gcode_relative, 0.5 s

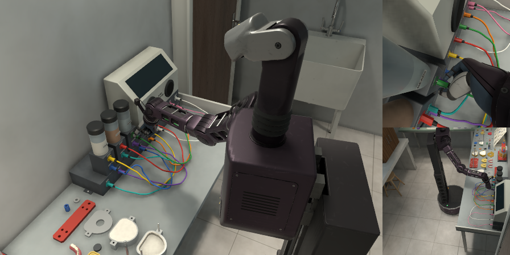R 553 -476 151, 61 38 -69, -16 -80 -58, 10, tips 12 24 104, 13 57 105, 5 37 54, -8 36 49, -18 34 45. Base. Camera 80 476 1012, 19 -76 -62, -97 -24 0

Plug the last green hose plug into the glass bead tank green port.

G91 G1 X-13.9 Y2.3 Z-0.7 A0.0 B0.0 C0.0 S10.1
M100 (thumb) 0.6 0.3 1.0
M100 (index) 0.1 -1.4 -0.1
M100 (middle) 0.0 -0.3 4.2
M100 (ring) 0.1 -1.0 3.8
M100 (little) 0.8 -0.9 2.0
